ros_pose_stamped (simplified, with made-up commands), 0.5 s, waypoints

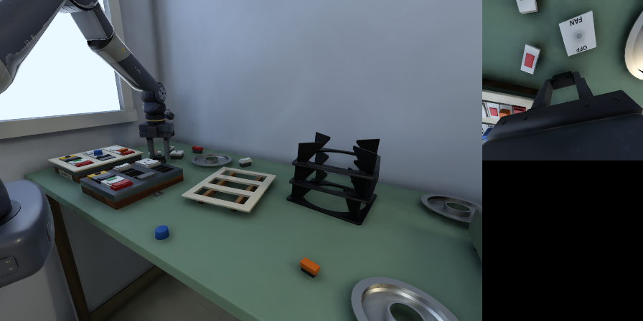R 509 282 830, 0 0 -100, 73 -69 0, 44. Base. Camera 198 -523 1085, 63 71 -32, 75 -66 1
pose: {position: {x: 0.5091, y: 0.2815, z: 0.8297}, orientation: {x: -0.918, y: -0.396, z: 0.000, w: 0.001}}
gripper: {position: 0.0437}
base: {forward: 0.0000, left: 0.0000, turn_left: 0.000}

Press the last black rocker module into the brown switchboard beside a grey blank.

pose: {position: {x: 0.4878, y: 0.2520, z: 0.8847}, orientation: {x: -0.865, y: -0.502, z: 0.001, w: 0.000}}
gripper: {position: 0.0317}
base: {forward: 0.0000, left: -0.0001, turn_left: 0.000}
